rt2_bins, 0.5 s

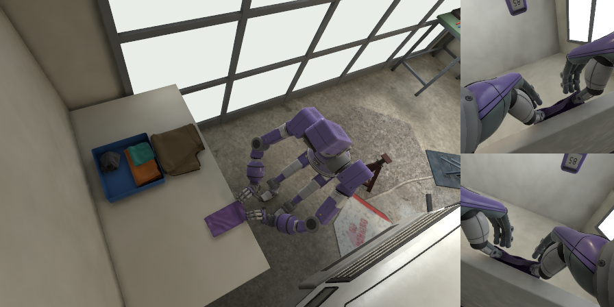R 539 -66 25, 98 16 10, -10 2 99, 13, tips 15 33 124, 21 61 125, 4 60 125, -13 61 122. L 552 19 24, 89 -45 10, 10 -1 -99, 13, tips 15 -33 124, 21 -61 125, 4 -61 125, -13 -61 121. Base. Camera 1024 151 1469, -37 -31 -87, -81 56 15

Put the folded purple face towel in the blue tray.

0 128 128 125 128 128 128 248 128 130 129 128 123 128 128 125 129 128 121 128 130 128 125 128 128 128 251 128 123 128 128 132 128 128 133 128 128 134 128 128 128 128
